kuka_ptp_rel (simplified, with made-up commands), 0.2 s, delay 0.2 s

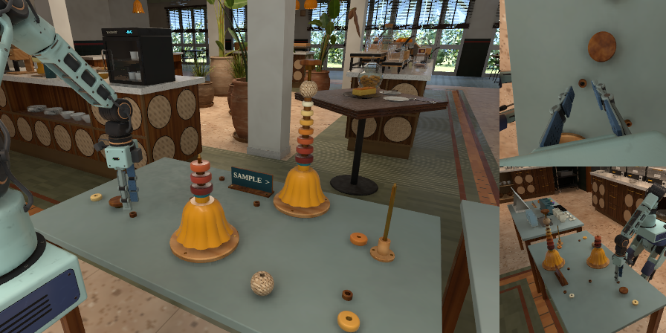R joints -52 52 -31 97 38 42 -115, 484 252 60, 0 0 -100, 90 44 0, 44. Torso joints 332. Base. Camera -106 -493 524, 81 44 -38, 48 -88 0

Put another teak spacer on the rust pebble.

PTP_REL {A1 0.88, A2 1.67, A3 1.30, A4 -0.43, A5 0.61, A6 -1.55, A7 -0.41}
